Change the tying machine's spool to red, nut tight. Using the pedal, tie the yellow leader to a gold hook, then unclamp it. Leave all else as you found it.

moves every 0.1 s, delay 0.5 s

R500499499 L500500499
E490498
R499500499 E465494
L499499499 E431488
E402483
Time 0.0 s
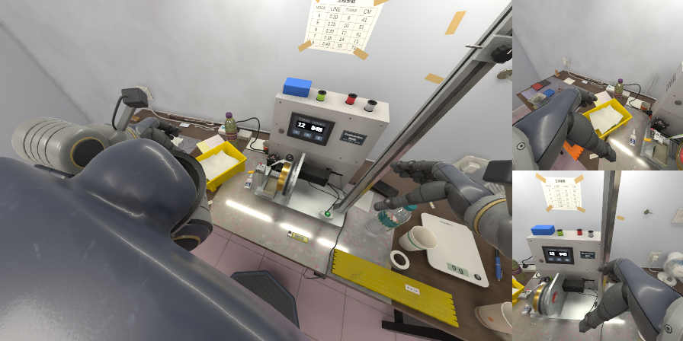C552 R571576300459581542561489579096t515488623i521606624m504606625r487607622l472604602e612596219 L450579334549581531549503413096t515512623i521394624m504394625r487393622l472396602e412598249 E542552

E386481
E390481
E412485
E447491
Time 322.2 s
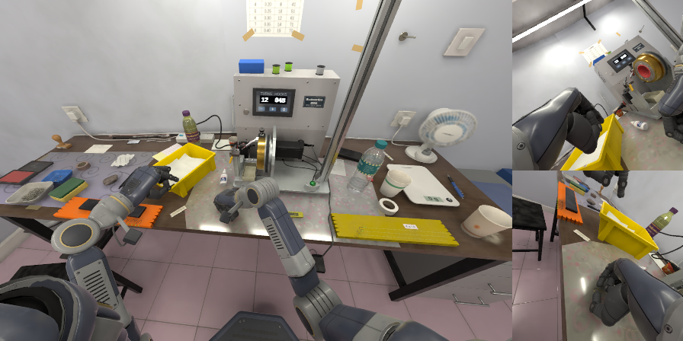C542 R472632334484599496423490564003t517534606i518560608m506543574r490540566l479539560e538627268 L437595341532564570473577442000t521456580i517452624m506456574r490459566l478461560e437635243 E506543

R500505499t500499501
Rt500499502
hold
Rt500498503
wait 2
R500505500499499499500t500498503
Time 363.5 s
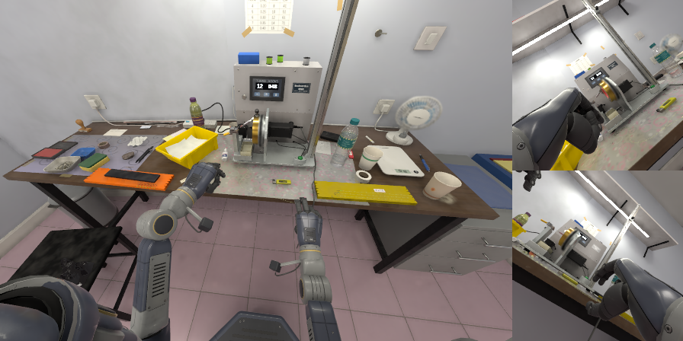C542 R538628339506541591502409541038t515520625i524572626m507573625r490540566l479539560e534625204 L472600351532564570473576441000t521456580i517452625m506456574r490459566l478461560e447636242 E506543

Rt500501500r499500500
Rr500500499
hold
Rt500501500i500501500r500500501l500500501
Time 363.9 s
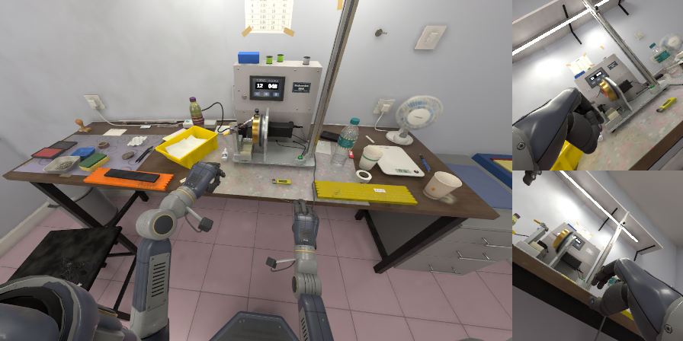C542 R538630342509531595503405530021t515529625i524564626m507565625r490540566l479539560e534628209 L472600351532564570473576442000t521456580i517452625m506456574r490459566l478461560e446636242 E506543

Rt500501500r500500501
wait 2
R500500502
R501502506
R502503507
R501502507
R500501507
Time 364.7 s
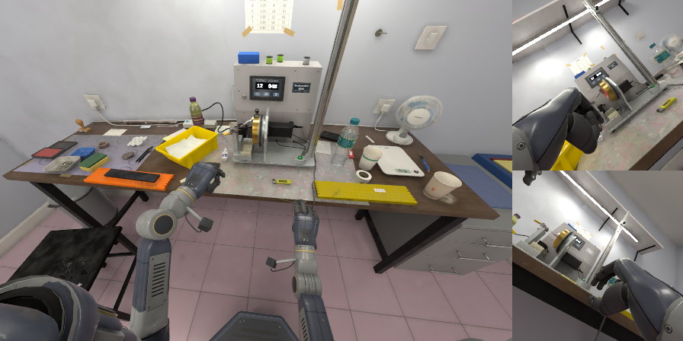C542 R538630342509531595503405531019t515530624i524563626m507563625r490540566l478539560e534628209 L472600351532564570473577442000t521456580i517452625m506456574r490459566l478461560e446636242 E506543

R501502506
R501501503
hold
hold
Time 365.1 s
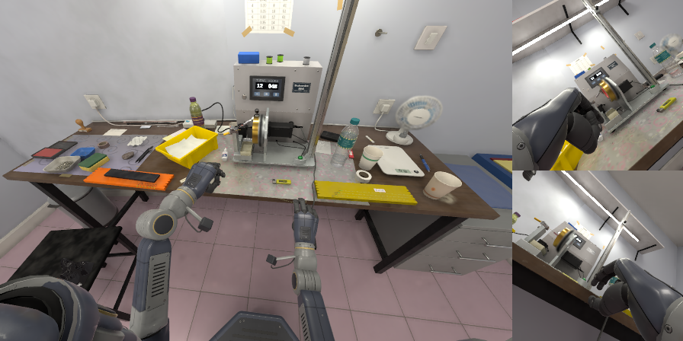C542 R538631344509531595503405531018t515530624i524563626m507563625r490540566l478539560e535629211 L472600351532564570473576442000t521456580i517452625m506456574r490459566l478461560e446636242 E506543

Rt500504500i500495500m500495500
Rt500505500i500494500
Ri500494500m500494500
Rt500504500i500493500m500494500
